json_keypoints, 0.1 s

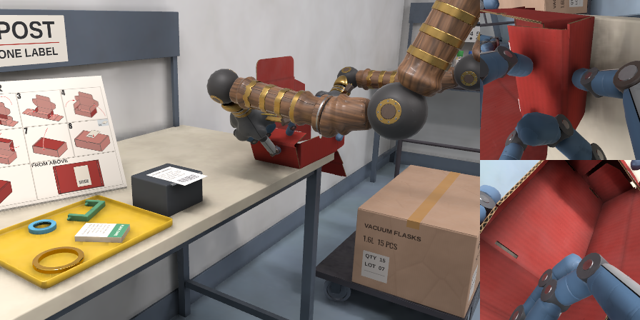R 654 -172 904, 2 84 -54, 100 -2 0, 155, tips 0 -92 180, -25 0 111, 0 82 180, 17 0 147. L 654 84 927, -1 -78 -63, -70 46 -55, 65, tips 0 32 179, 53 0 179, 0 -53 179, 26 0 114. Base. Camera -36 1197 1264, 56 -78 -29, -81 -59 0
{"right": {"points": [651.6, -273.0, 968.5, 566.8, -169.6, 903.9, 741.9, -173.8, 904.6], "thumb": [0.0, -92.4, 180.3], "index": [-25.3, -0.1, 111.3], "middle": [0.3, 82.4, 179.5], "ring": [16.8, -0.2, 146.5]}, "left": {"points": [655.5, 177.1, 1002.7, 624.7, 103.3, 903.7, 684.0, 64.7, 950.2], "thumb": [0.0, 31.7, 179.4], "index": [52.6, 0.1, 178.8], "middle": [0.3, -52.6, 179.0], "ring": [25.8, -0.2, 113.7]}, "base": [0.0, 0.0, 0.000]}

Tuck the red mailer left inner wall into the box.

{"right": {"points": [651.6, -272.8, 968.0, 574.1, -169.6, 903.5, 734.3, -173.4, 903.9], "thumb": [0.0, -89.2, 181.0], "index": [-25.8, 0.0, 113.3], "middle": [-1.0, 73.5, 179.9], "ring": [20.7, -0.2, 142.3]}, "left": {"points": [655.6, 177.0, 1002.7, 628.3, 100.9, 906.5, 680.6, 67.0, 947.5], "thumb": [0.0, 21.0, 177.9], "index": [53.1, 0.1, 178.7], "middle": [0.3, -52.5, 179.1], "ring": [25.2, -0.2, 114.1]}}
